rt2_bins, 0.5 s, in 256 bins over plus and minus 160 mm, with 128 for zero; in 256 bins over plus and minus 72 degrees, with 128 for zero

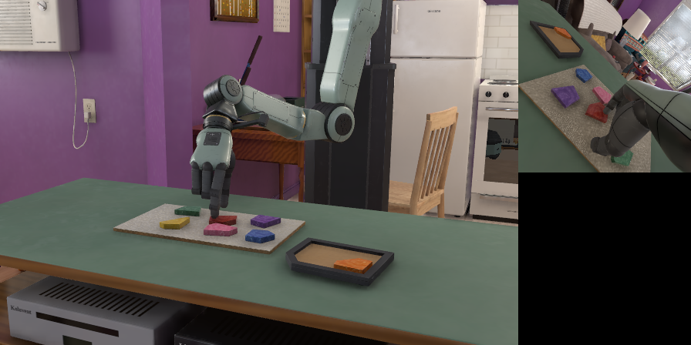R 458 -350 38, 2 0 -100, 99 -17 2, 37, tips 20 17 148, 20 94 150, 8 52 89, -13 49 79. Base. Camera 1691 -250 389, -98 -1 -22, -1 100 0

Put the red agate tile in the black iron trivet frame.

0 140 128 140 129 129 169 162 128 128 128 128 126 128 128 128 128 128 128 128 128 128 128
